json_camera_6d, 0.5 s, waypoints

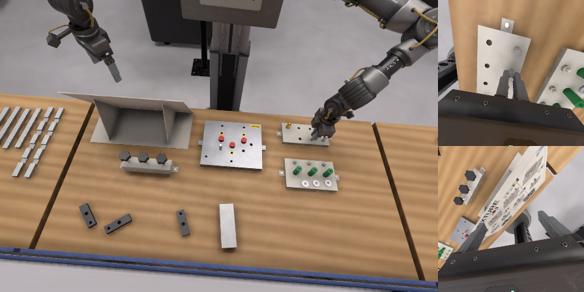R -360 -247 720, -3 48 88, -74 -60 30, 110. L 405 -43 958, -4 48 88, -7 87 -48, 11. Base. Camera 857, 3 -48 -88
{"right": {"position": [-0.360, -0.247, 0.720], "rotation": [-0.671, 0.639, -0.375, -0.741, -0.599, 0.303], "gripper": 0.110}, "left": {"position": [0.405, -0.043, 0.958], "rotation": [0.997, 0.081, -0.003, -0.072, 0.873, -0.482], "gripper": 0.011}, "base": [0.000, 0.000, 0.000]}

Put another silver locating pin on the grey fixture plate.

{"right": {"position": [-0.360, -0.248, 0.720], "rotation": [-0.671, 0.639, -0.376, -0.741, -0.599, 0.304], "gripper": 0.110}, "left": {"position": [0.335, -0.051, 0.913], "rotation": [0.997, 0.081, -0.002, -0.071, 0.873, -0.483], "gripper": 0.000}, "base": [0.000, 0.000, 0.000]}
